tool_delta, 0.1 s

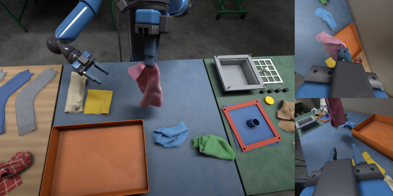R -176 535 325, 81 38 -44, -48 0 -88, 50. L 28 315 250, -1 79 -62, -55 -52 -66, 3. Base. Camera 704, 5 92 39, 100 -6 0

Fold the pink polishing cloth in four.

R500500500500500500500 L501501499500500494503 B500500500
